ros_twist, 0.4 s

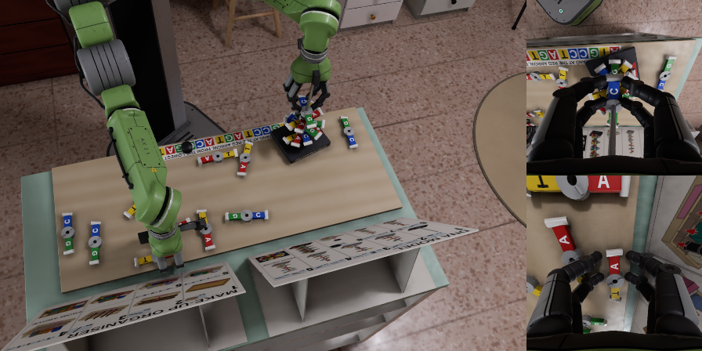R 531 -393 28, -3 -4 -100, 87 -49 0, 32, tips 19 -24 147, 18 24 146, -18 24 147, -18 -24 147. L 513 97 151, 7 -7 -100, 57 82 -2, 17, tips 18 16 146, 18 -17 146, -18 -18 146, -18 17 146. Base. Camera 907 -552 1063, -30 40 -87, 73 69 6

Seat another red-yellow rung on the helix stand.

right_twist: {linear: {x: 0.000, y: 0.000, z: 0.000}, angular: {x: 0.00, y: 0.00, z: 0.00}}
right_gripper: {position: 0.028}
right_thumb: {thumb_x: 0.000, thumb_y: 0.010, thumb_z: 0.000}
right_index: {index_x: 0.000, index_y: -0.008, index_z: 0.001}
right_middle: {middle_x: 0.000, middle_y: -0.011, middle_z: 0.000}
right_ring: {ring_x: 0.000, ring_y: 0.014, ring_z: -0.001}
left_twist: {linear: {x: -0.001, y: 0.000, z: -0.001}, angular: {x: 0.00, y: 0.00, z: 0.00}}
left_gripper: {position: 0.003}
left_thumb: {thumb_x: 0.000, thumb_y: 0.017, thumb_z: 0.007}
left_index: {index_x: 0.001, index_y: -0.023, index_z: 0.010}
left_middle: {middle_x: -0.001, middle_y: -0.025, middle_z: 0.012}
left_ring: {ring_x: 0.001, ring_y: 0.026, ring_z: 0.013}
cmd_vel: {linear: {x: 0.000, y: 0.000}, angular: {z: 0.000}}
